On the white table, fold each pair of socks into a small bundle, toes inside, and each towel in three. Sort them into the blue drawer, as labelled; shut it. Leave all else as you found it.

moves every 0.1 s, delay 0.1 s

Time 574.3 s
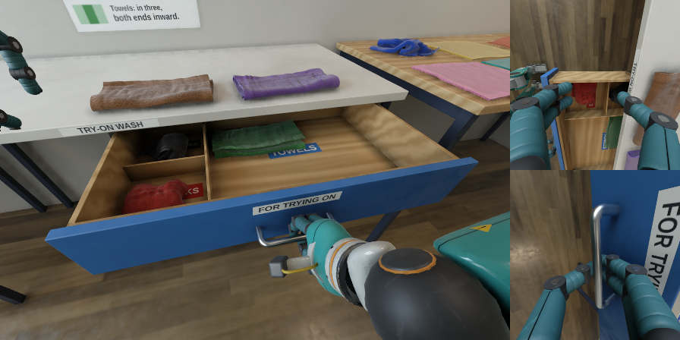C543 R525586295486577563483436575000t500497644i512505646m488505646e601517273 L423529316498599513480486597066t500542645i512459647m488459646e386450247 E488543

R501495476
R501495476
R501495477
R501495477
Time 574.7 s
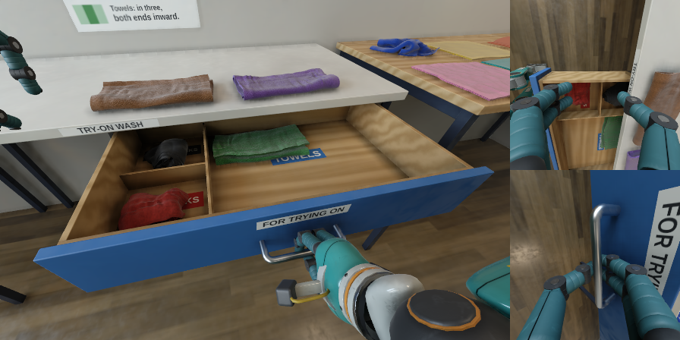C543 R526586289486577563483436575000t500497644i512505646m488505646e602519269 L423529316498599513480486597066t500542645i512459647m488459646e386450247 E488543

R501495478
R500495479
R500495479
R500495480
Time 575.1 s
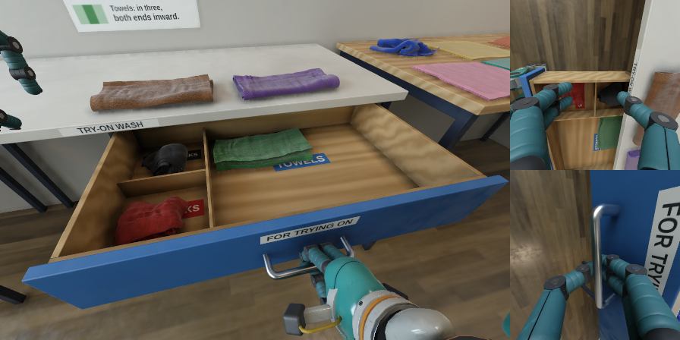C543 R527586283486576563483436575000t500497644i512505646m488505646e603521266 L423529316498599513480486597066t500542645i512459647m488459646e386450247 E488543

R500495480
R500495480
R500495481
R499495481
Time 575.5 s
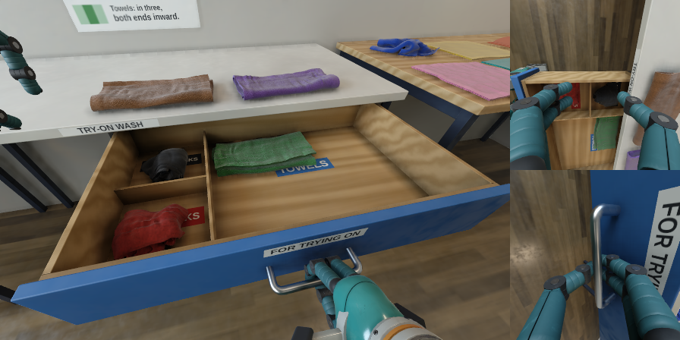C543 R528586278486577563483436575000t500497644i512505646m488505646e604523264 L423529316498599513480486597066t500542645i512459647m488459646e386450247 E488543

R499495481
R500495481
R499495484
hold
